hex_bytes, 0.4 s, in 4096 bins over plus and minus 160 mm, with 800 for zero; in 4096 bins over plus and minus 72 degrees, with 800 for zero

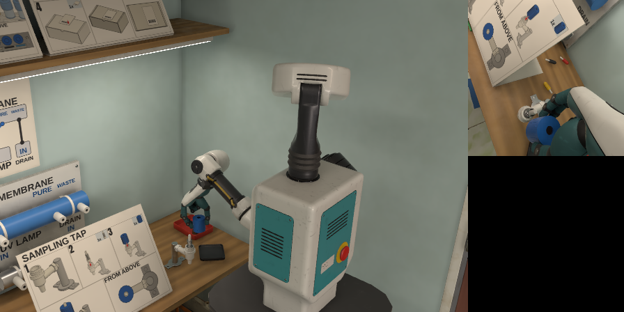R -89 932 1562, 26 97 -5, -95 26 14, 35, tips 15 22 124, 24 72 125, 7 72 125, -10 41 57, -22 41 52. Base. Camera 1902, 1 40 91, 100 -3 0

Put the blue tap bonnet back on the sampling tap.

8788FA7D27F86EB3E1CA48008008008008008008008008008068107F1800800800800800800
